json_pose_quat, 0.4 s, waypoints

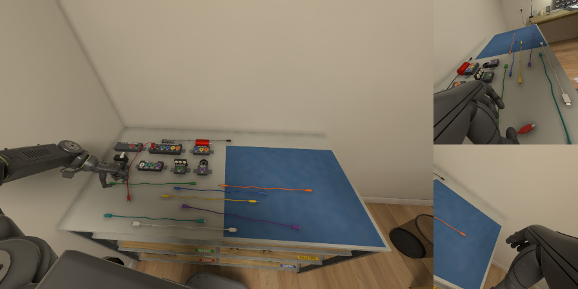R 343 -418 365, 0 0 -100, 100 1 0, 81, tips 13 -10 103, 18 89 104, 3 90 105, -11 90 102, -24 88 86. L 352 480 88, -31 -22 -92, -63 78 3, 20, tips 14 -17 90, 14 -62 91, 5 -37 62, -8 -34 56, -18 -33 50. Base. Head 14 47. Camera 129 19 673, 66 16 -73, 23 -97 0
{"right": {"position": [0.343, -0.418, 0.365], "rotation": [0.002, 0.704, 0.710, 0.002], "gripper": 0.081, "thumb": [0.013, -0.010, 0.103], "index": [0.018, 0.089, 0.104], "middle": [0.003, 0.090, 0.105], "ring": [-0.011, 0.090, 0.102], "little": [-0.024, 0.088, 0.086]}, "left": {"position": [0.352, 0.480, 0.088], "rotation": [0.189, 0.331, -0.923, 0.053], "gripper": 0.020, "thumb": [0.014, -0.017, 0.090], "index": [0.014, -0.062, 0.091], "middle": [0.005, -0.037, 0.062], "ring": [-0.008, -0.034, 0.056], "little": [-0.018, -0.033, 0.050]}, "base": [0.000, 0.000, 0.000], "head": [0.237, 0.819]}

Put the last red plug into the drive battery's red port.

{"right": {"position": [0.343, -0.419, 0.365], "rotation": [0.002, 0.703, 0.711, 0.001]}, "left": {"position": [0.330, 0.478, 0.041], "rotation": [0.223, 0.305, -0.923, 0.072], "index": [0.013, -0.062, 0.091], "middle": [0.005, -0.036, 0.062], "ring": [-0.008, -0.034, 0.055]}}
